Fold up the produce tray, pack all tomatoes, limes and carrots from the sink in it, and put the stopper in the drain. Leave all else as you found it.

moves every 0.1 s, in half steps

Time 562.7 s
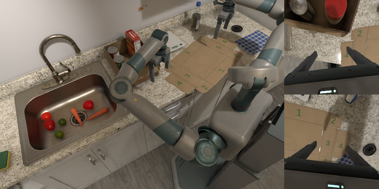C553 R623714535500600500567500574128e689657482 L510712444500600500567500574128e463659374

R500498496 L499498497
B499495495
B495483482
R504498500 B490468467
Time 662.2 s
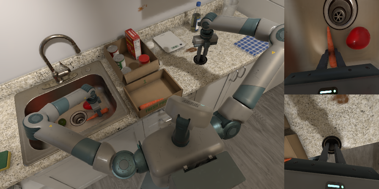C553 R575711468500600500600500509022e636632409 L403776417500600499453501588026e367678346

L500412500
L500382500e505448480
L500362500e507440479
L501352498e510436478
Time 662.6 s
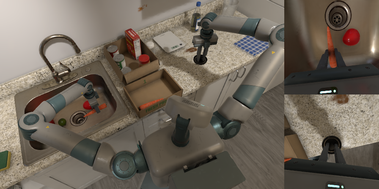C553 R575711468500600500600500509022e636632409 L403760417500600500453500588026e367671343

L501350498e513438482
L505350498e517438487
L517352498e522436494
L533358498e528436504
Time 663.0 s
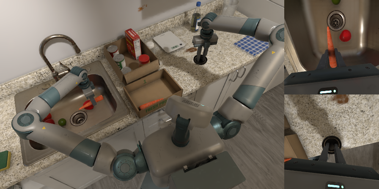C553 R575711468500600500600500509022e636632409 L403739417500600500453500588026e369661339

L566380501e535436520
L598406502500502500500e542438535
L623430503e549440551
L636444503e555442557
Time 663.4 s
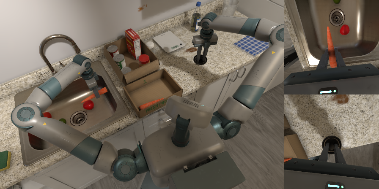C553 R575711468500600500600500509022e636632409 L416720418500600500453500588026e375650343

L643454503e561444562
L645458504e567446565
L646462502e573448566
L646464502e577450567
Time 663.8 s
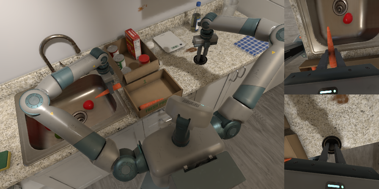C553 R575711468500600500600500509022e636632409 L439713419499600500453500588026e385641353

L646468502e582452567
L645470504e589454566
L645474504e593458567
L646476502e599462565
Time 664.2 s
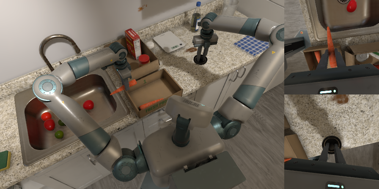C553 R575711468500600500600500509022e636632409 L462708419499600500453500588026e399633363

L648480503501502498500e604466564
L644490501e605472562
L622526500e589490562
L594570500e568512562
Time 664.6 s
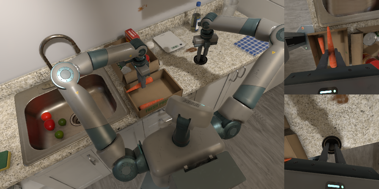C553 R576711468500600500600500509022e636632409 L486707420499600500454500589026e416627373

L557610500e542534560
L529630498e520548557
L511628497e508552551
L503616495e505550544
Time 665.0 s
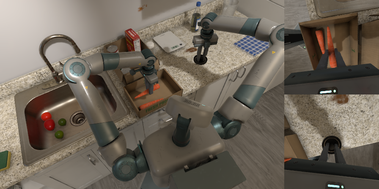C553 R575711468500600500600500509022e636632409 L493725420499600500454500589026e422633382

L500590496e504540534
L499564497e502530524
L499536497
hold
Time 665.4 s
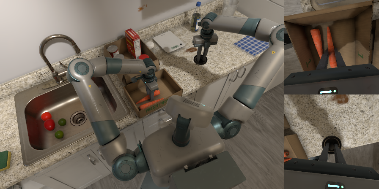C553 R575711468500600500600500509022e636632409 L493737420500600500454500589026e422638386

hold
hold
L499500497500500500513
L499498497
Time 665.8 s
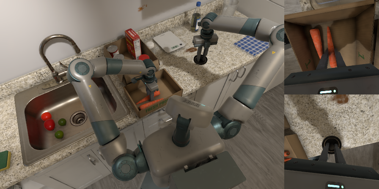C553 R575711468500600500600500509022e636632409 L493739420500600500454500589026e422638386

hold
hold
hold
hold
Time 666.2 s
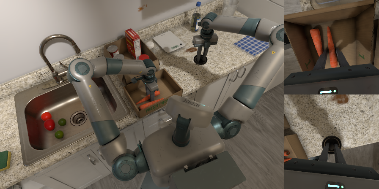C553 R575711468500600500600500509022e636632409 L493739420500600500454500589039e422638386

L498492499
L498474499
L499448497
L498412496
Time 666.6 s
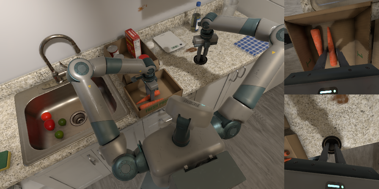C553 R575711468500600500600500509022e636632409 L493736420500600500454500589039e422637385

L495382497500502500500
L482364499500506500500e485456453
L465364501500512500517e476462450
L429396504500524500500e449486453
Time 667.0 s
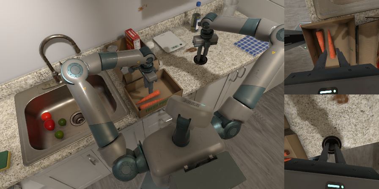C553 R575711468500600500600500509022e636632409 L491716421500600500457500590039e420630378

L392436508498534499529e421516457
L365476511498544499500
L352500513500548500510
L348512513500550500500
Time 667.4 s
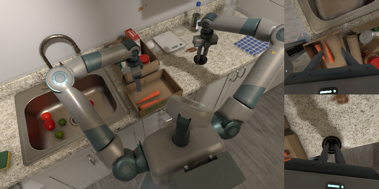C553 R575711468500600500600500509022e636632409 L476708422501600500473500596078e405635371

L351516512501550503508e406562459
L351520512499550502500e414560456
L351522512501550503506
L348526513499550502500
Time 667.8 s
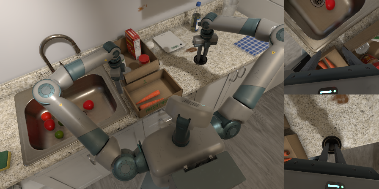C553 R575711468500600500600500509022e636632409 L452711425500600500501500600092e390644363

L348528513502550501500
L351532512500550500500e439562458
L351532512502550501510e446556461
L352534513501550503500e454552463
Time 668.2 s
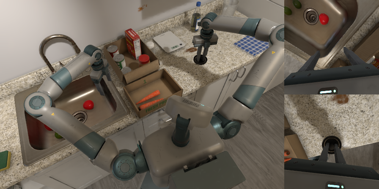C553 R575711468500600500600500509022e636632409 L425717428501600500532500595102e379655356

L352536513501550503500e460552468
L353538511501550503500e465552473
L355542512500548500500e471550479
L358548512502548501500
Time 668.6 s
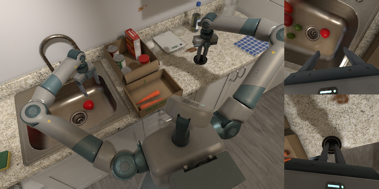C553 R575711468500600500600500509022e636632409 L401723431501600499556500583102e373663351

L368560510501544503500
L399584507501534503500
L435608505501522503500
L469610503
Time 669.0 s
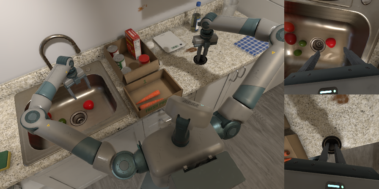C553 R575711468500600500600500509022e636632409 L383735432501600499572500569102e369672348

L488592500e493538505
L497556498502502501500
hold
hold
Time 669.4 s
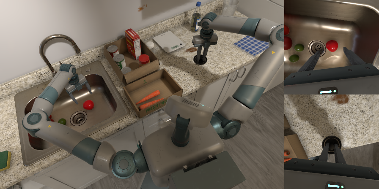C553 R575711468500600500600500509022e636632409 L381747432500600499574500568102e368677348

hold
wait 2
L503498499
hold
hold
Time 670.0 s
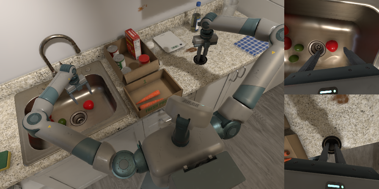C553 R575711468500600500600500509022e636632409 L382747433500600500574500568102e368677348

L503514499500500500497
L503534499500500500496
L504566498
L502592497500500500497
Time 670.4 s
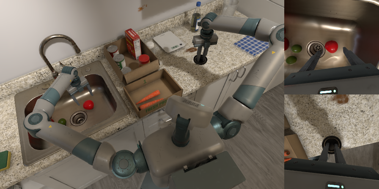C553 R575711468500600500600500509022e636632409 L382752433500600500574500568098e367679349

L502606497
L499606497500500500497
L501588498
L501566498500500500497e502524508
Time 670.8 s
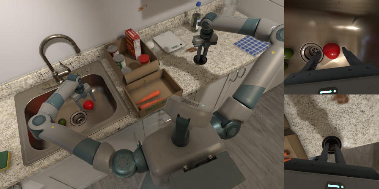C553 R575711468500600500600500509022e636632409 L382770433500600499574501568089e367687350

L501538498e502516508
L501518498502500501497e502508505
Le501504503
L499500497500500500497
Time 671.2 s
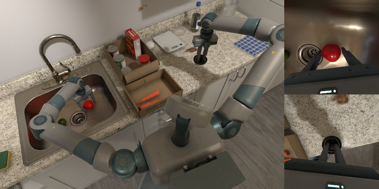C553 R575711468500600500600500509022e636632409 L382774433500600500574500568086e367688351

L499498497500500500500
L501498498500500500497
L501498498
L501498498500500500497
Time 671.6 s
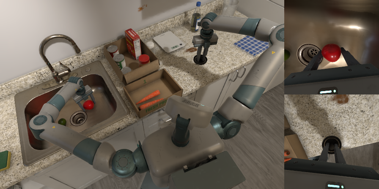C553 R575711468500600500600500509022e636632409 L382774433500600500574500568077e367688351

hold
L501498498500500500497
hold
L501498498500500500497
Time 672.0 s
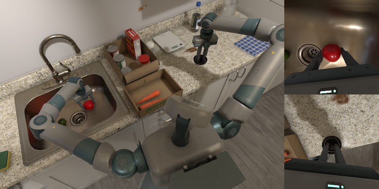C553 R575711468500600500600500509022e636632409 L382774433500600499574500568073e367688351

hold
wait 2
L499478497
L499452497
L501412498
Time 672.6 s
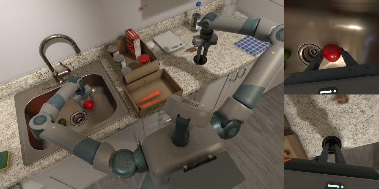C553 R575711468500600500600500509022e636632409 L382772432500600499574501568073e367687350

L503382499
L503358499e507440495
L501352498e511434497
L504348498e514430499
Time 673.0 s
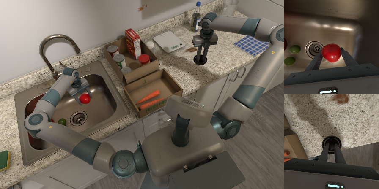C553 R575711468500600500600500509022e636632409 L382752433500600500574500568073e367679349

L508350498
L524354498500502500500
L544362495500504500500
L577388493500506500500
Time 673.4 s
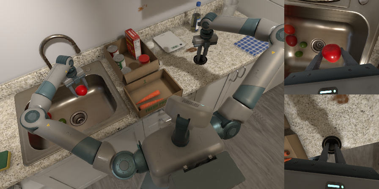C553 R575711468500600500600500509022e636632409 L385729432500600500574500567073e370669349

L608414492500508500500
L629440490500510500500e529458530
L639450489500512500500e533456535
L642456488500512500500e537456540
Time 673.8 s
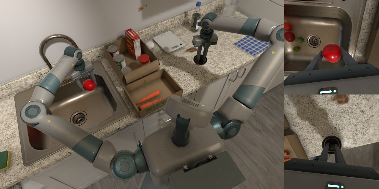C553 R575711468500600500600500509022e636632409 L400718432500600500577500564073e374661352

L644460489498512499500e542460544
L645464488498512499500e546462549
L644466489499512497500e549462551
L645468488501512498500e555462554
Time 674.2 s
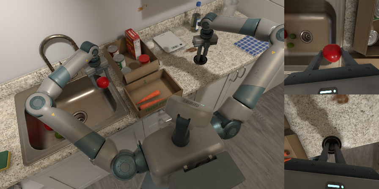C553 R575711468500600500600500509022e636632409 L426711430499600500582501558073e381654359

L645470488501512498500e561460555
L645472488500512500500
L647476489498512499500
L648478487498512499500
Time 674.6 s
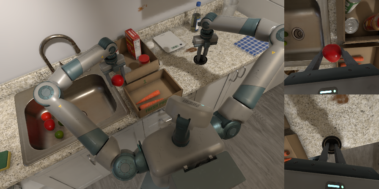C553 R575711468500600500600500509022e636632409 L447708429499600500585501553073e391648368

L645486488499512497500e578468560
L629514488501510498500
L609550490501508498500
L574592491
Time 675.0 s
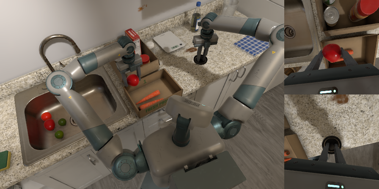C553 R576711468500600500600500509022e636632409 L471708427499600500588501547073e403644377

L542620494e511552545
L516624495e496560535
L505612496e491556527
L500586496e493546521
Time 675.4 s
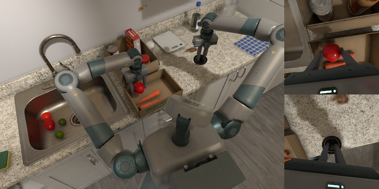C553 R575711468500600500600500509022e636632409 L477728427500600499589501546073e404652383

L500562496e494536515
L499534497e497522510
Le497514505
hold
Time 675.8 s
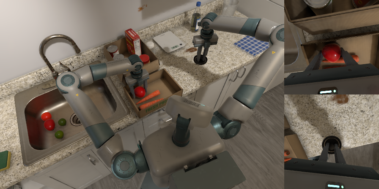C553 R575711468500600500600500509022e636632409 L477736426500600499589501546073e403656385

hold
L499498497
hold
L498500496
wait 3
L498500496500502500513
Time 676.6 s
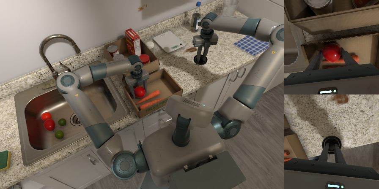C553 R575711468500600500600500509022e636632409 L477736426500600500589500546073e403656385

hold
hold
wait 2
L499496497
L499486497
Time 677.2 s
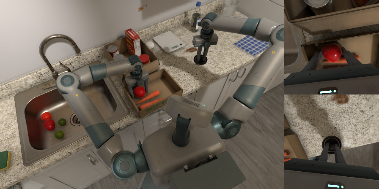C553 R575711468500600500600500509022e636632409 L476736426500600499589500545086e403657385

L499466497
L499436497
L497402498e508450477
L487380495500498500500
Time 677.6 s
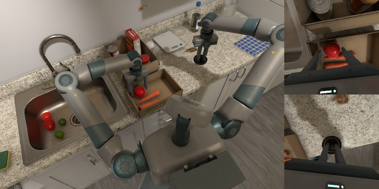C553 R575711468500600500600500509022e636632409 L476726426500600500589500546086e403653383

L468370491
L441388487499494502500
L407422482498492503500e453478441
L378460477497490505500e436498434
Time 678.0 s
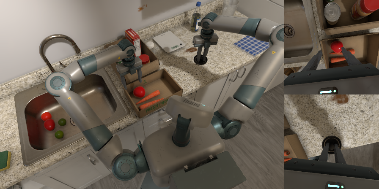C553 R575711468500600500600500509022e636632409 L467709425499600499588501548086e400645375

L362486475497488505500e427514431
L357500472497488505500e425524430
L355506471497488505500e427530431
L357510472495488504500e431532431
